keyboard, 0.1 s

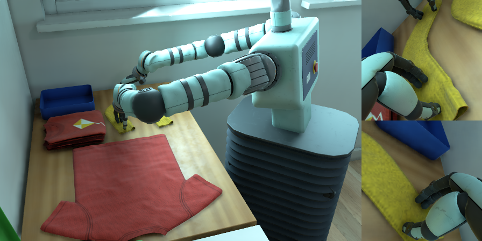R -229 743 1373, -3 100 1, -95 -3 30, 34, tips 13 16 104, 18 63 106, 3 63 105. L -225 743 1160, -1 100 3, 48 3 -88, 36, tips 12 -15 105, 18 -63 105, 3 -63 105. Base. Camera 1536, 0 53 85, 100 0 0

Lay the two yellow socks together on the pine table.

R> x4 thumb -1 3 0 index 0 -3 0 middle 0 -3 0 L> x4 thumb 0 -4 1 index 0 3 0 middle 0 2 0
